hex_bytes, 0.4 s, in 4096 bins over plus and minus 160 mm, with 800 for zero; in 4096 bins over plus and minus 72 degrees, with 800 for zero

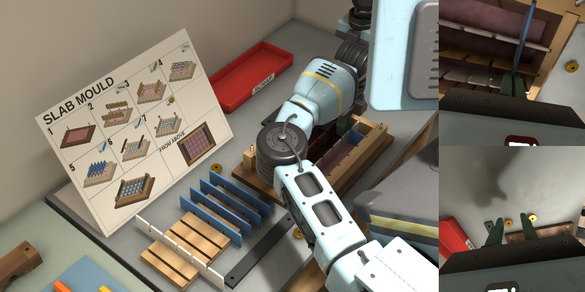R 336 873 1193, 0 100 -1, 76 0 -65, 36. L 277 921 987, 0 100 0, 65 0 76, 3. Base. Camera 971, -2 70 71, 100 2 0

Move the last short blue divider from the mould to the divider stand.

800800800800800800AC68048006F2800800800FF5800800800
